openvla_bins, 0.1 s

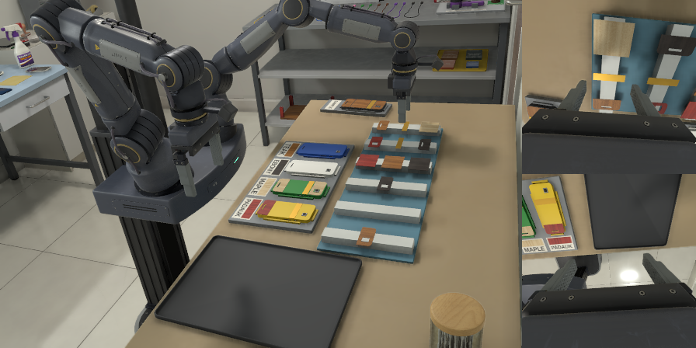R -113 0 1027, 14 85 50, -38 52 -77, 110. L 416 -179 1479, 13 86 50, -38 51 -77, 73. Base. Camera 712, -14 -86 -50

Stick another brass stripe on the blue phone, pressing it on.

119 135 115 128 128 128 255 128 131 130 128 128 128 169 128 128 128
